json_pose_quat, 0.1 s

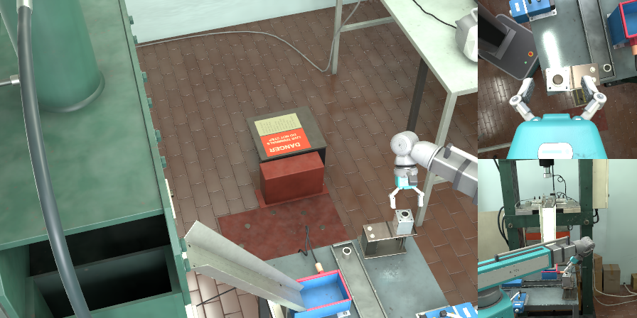R 562 3 933, -35 52 -78, 83 56 0, 70. Camera 324 1242 2459, 38 -56 -74, -86 -51 -5
{"arm": {"position": [0.562, 0.003, 0.933], "rotation": [0.291, -0.442, -0.834, -0.158], "gripper": 0.070}}

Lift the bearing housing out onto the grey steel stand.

{"arm": {"position": [0.562, 0.003, 0.958], "rotation": [0.284, -0.444, -0.836, -0.153]}}
